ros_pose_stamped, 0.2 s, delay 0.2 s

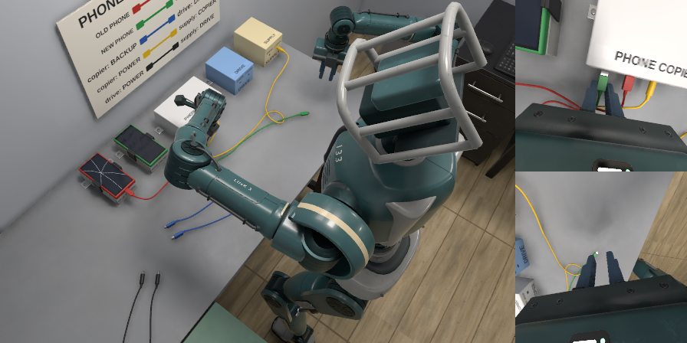R 355 -355 144, 1 1 -100, -92 -39 -1, 21. L 564 24 50, 31 1 -95, 2 -100 0, 15. Base. Camera -4 568 1122, 27 -44 -85, -80 -60 5
right_pose: {position: {x: 0.3546, y: -0.3552, z: 0.1444}, orientation: {x: -0.834, y: 0.551, z: -0.002, w: 0.005}}
right_gripper: {position: 0.0205}
left_pose: {position: {x: 0.5641, y: 0.0245, z: 0.0496}, orientation: {x: -0.987, y: -0.008, z: -0.159, w: 0.002}}
left_gripper: {position: 0.0150}
base: {forward: 0.0000, left: 0.0000, turn_left: 0.000}

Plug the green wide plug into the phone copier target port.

right_pose: {position: {x: 0.3548, y: -0.3554, z: 0.1442}, orientation: {x: -0.834, y: 0.551, z: -0.002, w: 0.005}}
left_pose: {position: {x: 0.5761, y: 0.0257, z: 0.0488}, orientation: {x: -0.987, y: -0.008, z: -0.160, w: 0.002}}
left_gripper: {position: 0.0005}
